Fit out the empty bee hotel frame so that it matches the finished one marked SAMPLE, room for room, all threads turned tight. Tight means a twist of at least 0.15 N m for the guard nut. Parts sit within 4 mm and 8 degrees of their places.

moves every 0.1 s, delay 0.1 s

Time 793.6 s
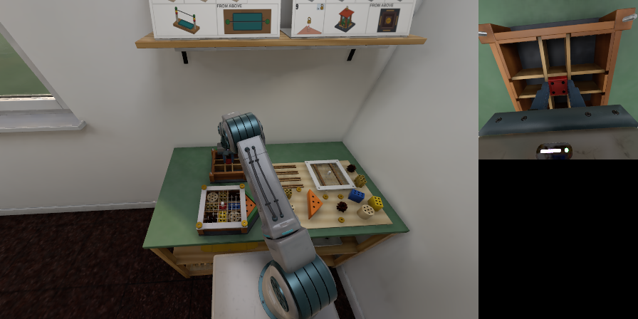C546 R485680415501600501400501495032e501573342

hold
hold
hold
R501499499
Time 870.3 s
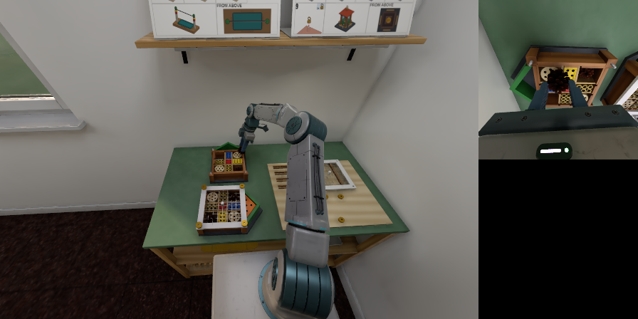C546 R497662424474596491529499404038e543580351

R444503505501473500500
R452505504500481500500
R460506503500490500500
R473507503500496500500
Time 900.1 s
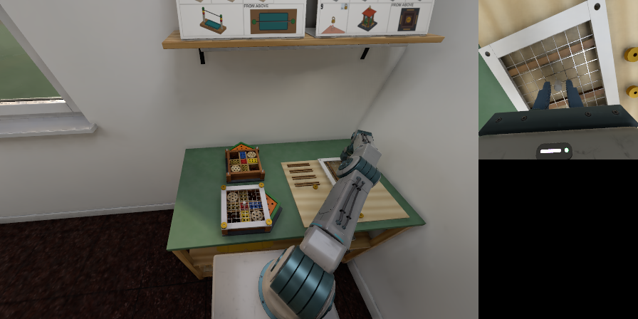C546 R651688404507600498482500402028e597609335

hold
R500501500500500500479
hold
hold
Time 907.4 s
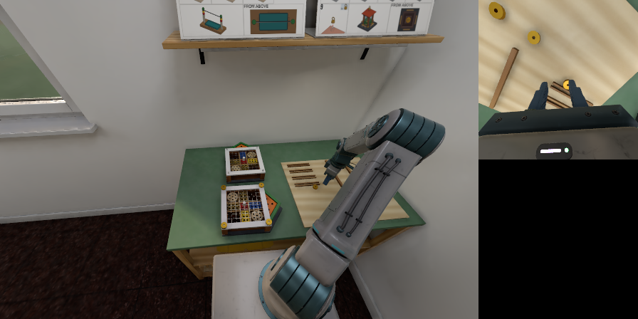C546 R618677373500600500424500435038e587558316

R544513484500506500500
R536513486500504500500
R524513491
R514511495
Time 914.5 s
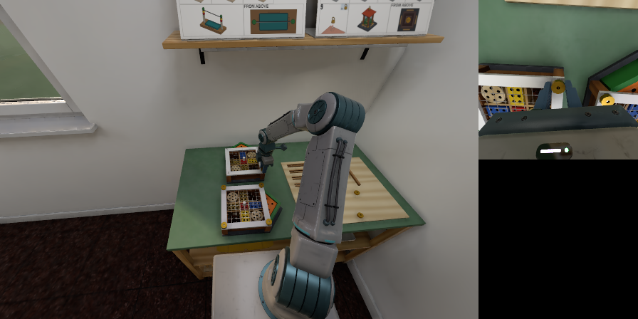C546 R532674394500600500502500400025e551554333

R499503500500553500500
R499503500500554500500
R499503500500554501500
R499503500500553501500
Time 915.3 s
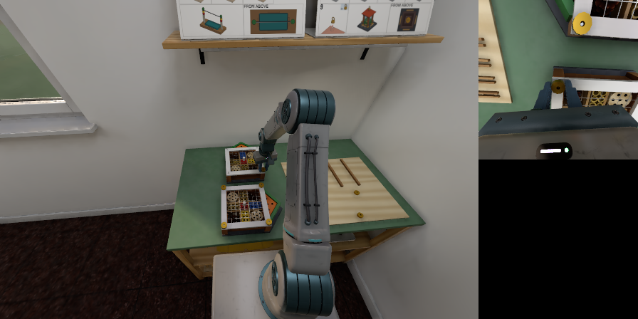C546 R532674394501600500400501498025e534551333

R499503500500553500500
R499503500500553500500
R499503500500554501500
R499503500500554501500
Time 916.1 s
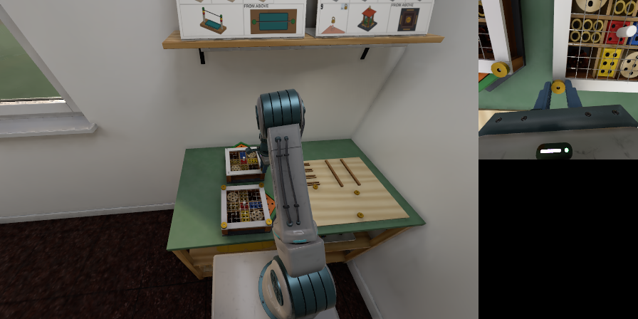C546 R532674394501600500488500599025e520552333

R499503499500553500500
R499503499500553501500
R499504499500554501500
R499504499499554500500
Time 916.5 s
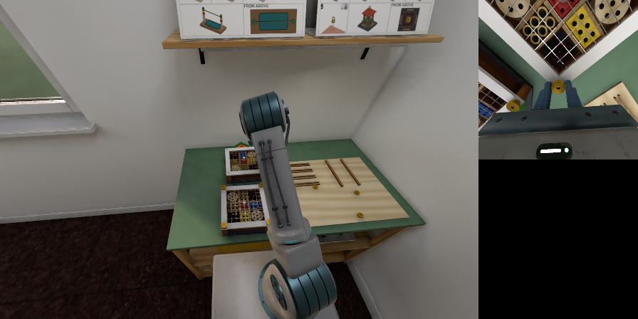C546 R532674394500600500569500572025e510555333

R499504499499550500500
R499504499499531500500
R499504499500512500500
hold
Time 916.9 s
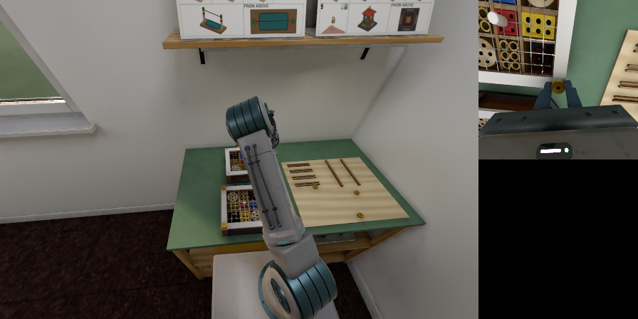C546 R532674394501600500597499524025e504558333

hold
R499504499499500500510
hold
hold
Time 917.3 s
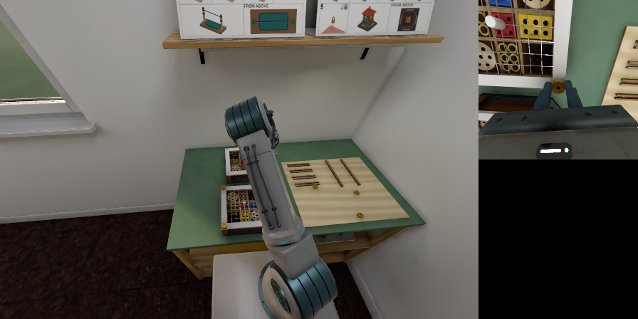C546 R532674394501600500597499523035e504558333

R500499500
R500499500500496500500
R500500500500478500500
R500500500500459500500
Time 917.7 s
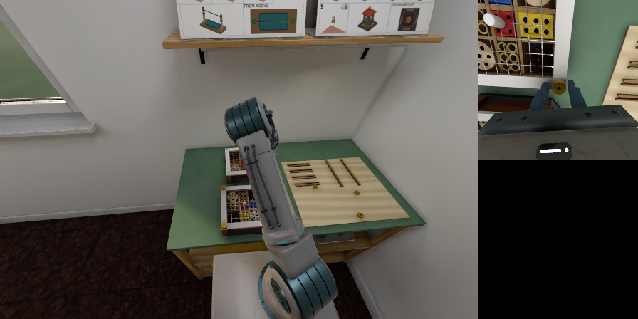C546 R532675393501600499597499525035e504558333

R501499500500449500500
R500499500500447500500
R500500501500447501500
R500500500500448501500
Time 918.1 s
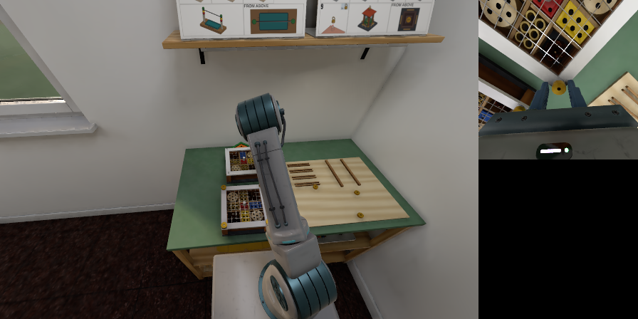C546 R532675393501600499559500581035e511555333

R500500500500448500500
R500499500501447500500
R500499500500447500500
R501500500500448500500
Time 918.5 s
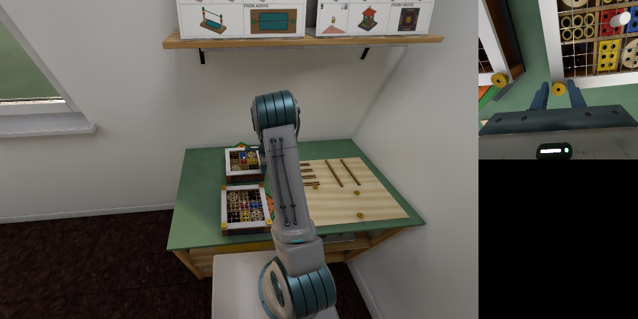C546 R532675393501600500475500597035e522552333

R500500500500448500500
R500500500500448500500
R500499500500448500500
R500499500500447500500
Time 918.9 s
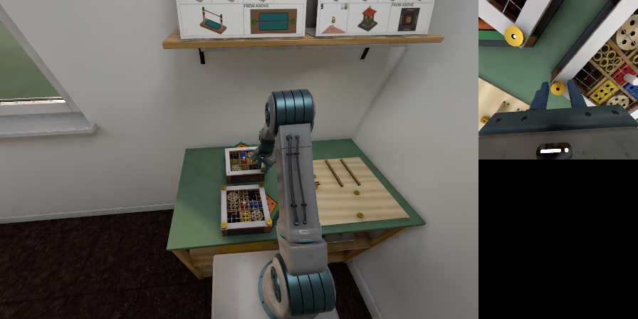C546 R532675393501600500414501551035e530552333

R500500500500447500500e523500501
R501500500500448500500
R501500500500448500500
R500500500500448500500
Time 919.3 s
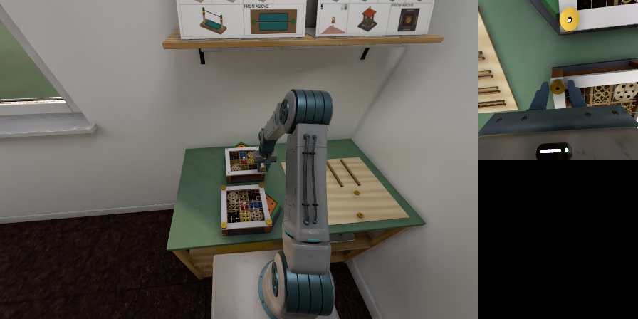C546 R532675393500600500403500475035e539552333

R500500500500447500500
R500500500500447500500
R500500500500448500500
R500500500500448500500
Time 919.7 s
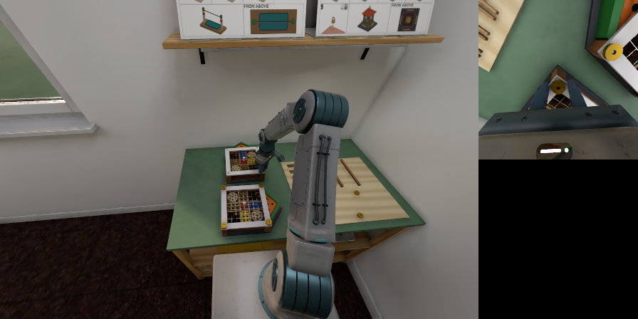C546 R532675393500600500449500414035e548553333

R500500500500448500500
R501500500500448500500
R500500500500447500500
R500500500500447500500
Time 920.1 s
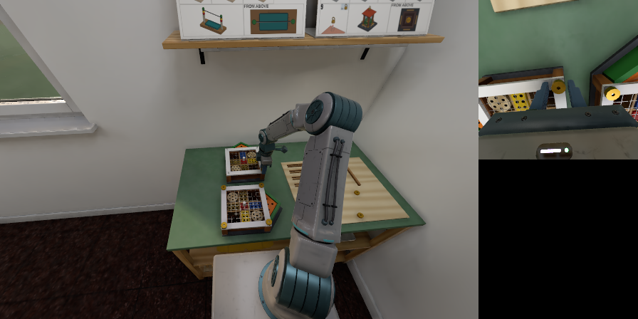C546 R532675393500600499524499403035e556556334

R500500500501448500500
R501500500501448500500
R501500500500447500500
R500500500500447499500
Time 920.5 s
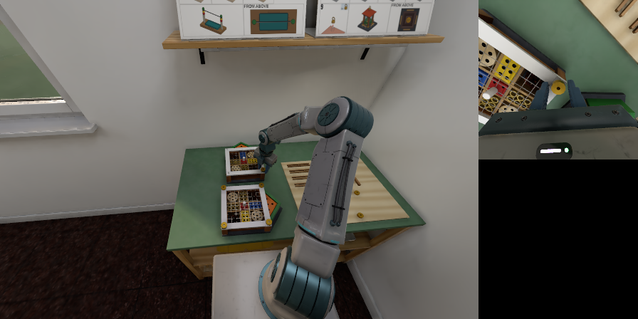C546 R532675394500600500586500449035e564560334

R500500500500448500500
R500500499500448500500
R501500500500448500500e520515500
R500500500500451500500e523520501
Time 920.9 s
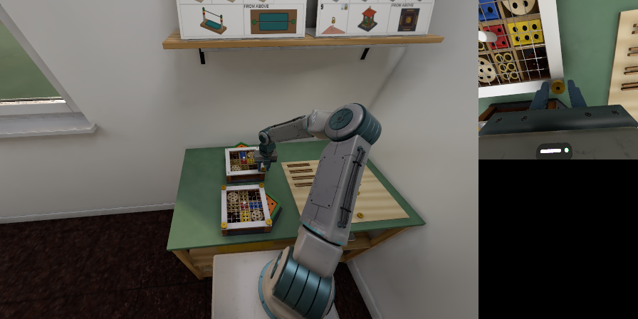C546 R532675393500600500597500525035e572565334

R500500500500469500500
R500500500500489500500e508507501
hold
hold
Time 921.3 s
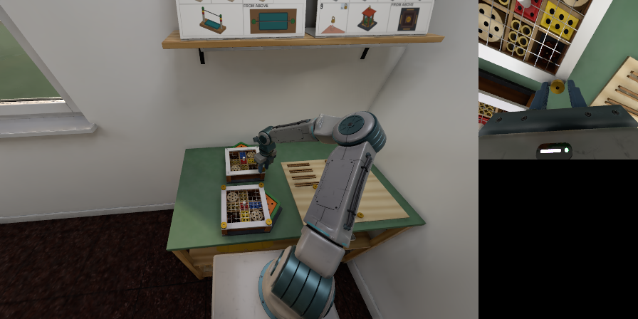C546 R532675393500600500581500559035e576569334

hold
R500500500
R500500500500500500478
hold
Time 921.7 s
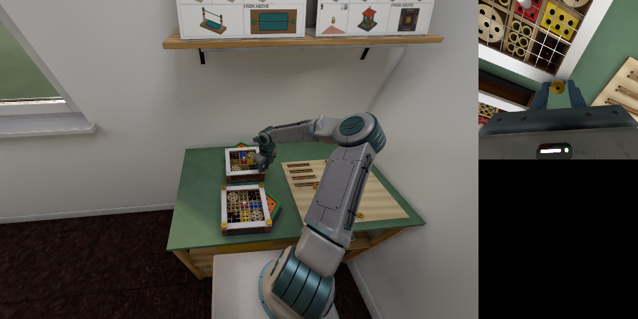C546 R532675394500600500581500558033e577569334

hold
hold
R501500500500512500500
R500500500500533500500
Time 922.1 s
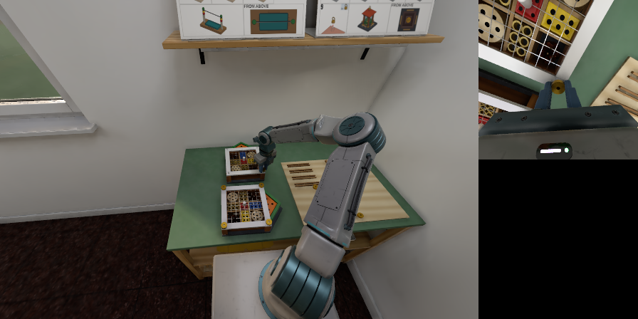C546 R532675393500600500582500557023e577569334

R500500500500547500500
R500500500500552500500
R500500500500553500500
R500500500500553500500
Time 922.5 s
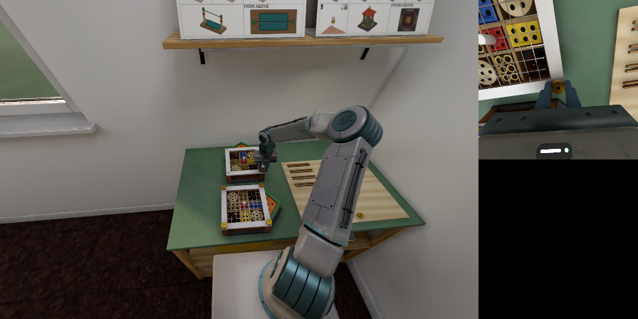C546 R532675394500600499600500492023e571565334

R500500500500552500500
R500500500500552500500
R500500500500553500500
R500500500500553500500e483492499
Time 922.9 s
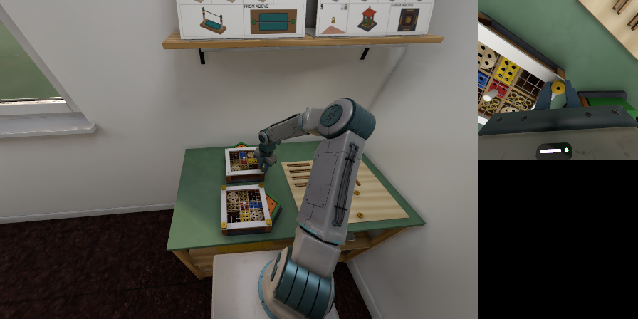C546 R532675393500600499557499418023e561558334

R500500500500553500500
R500500500500552500500
R500501500500552500500
R500501500500553500500
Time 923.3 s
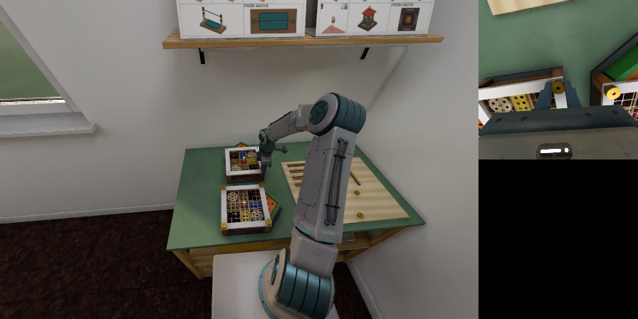C546 R532675393500600499492500400023e555556333

R499501500500553500500
R499501500500552500500
R499501500500552500500
R499501500500553500500
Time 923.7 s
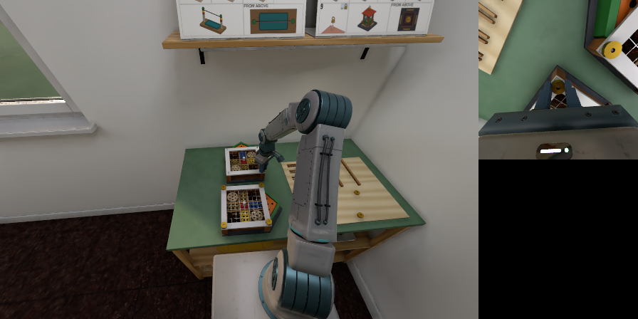C546 R532675394500600500424500435023e546553333

R499501500500553500500
R499501500500552500500
R499501500500552500500
R499501500500552500500
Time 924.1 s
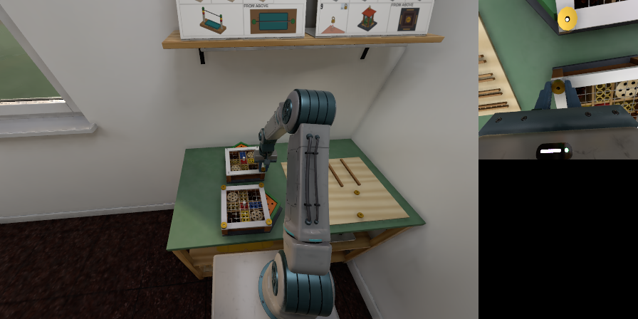C546 R532675394501600500402501518023e536552333

R499501500500553501500
R499501500500553501500
R499501500500552500500e485501501
R499502500500552500500
